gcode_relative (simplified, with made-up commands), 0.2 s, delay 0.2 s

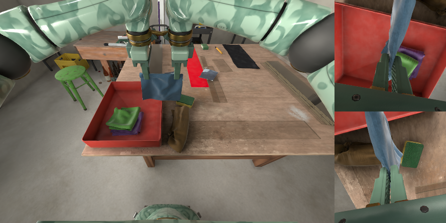R 577 -36 246, 9 0 -100, 100 0 9, 4. L 575 80 247, 11 0 -99, -99 1 -11, 7. Base. Head 0 50. Camera 184 0 495, 64 0 -77, 0 -100 0

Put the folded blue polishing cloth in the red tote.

T1 G91 G1 X0.0 Y0.0 Z0.0 A0.0 B0.0 C0.0 S6.5
T2 G91 G1 X0.0 Y0.0 Z0.0 A0.0 B0.0 C0.0 S6.5
M100 (base) 0.0 51.7 0.0
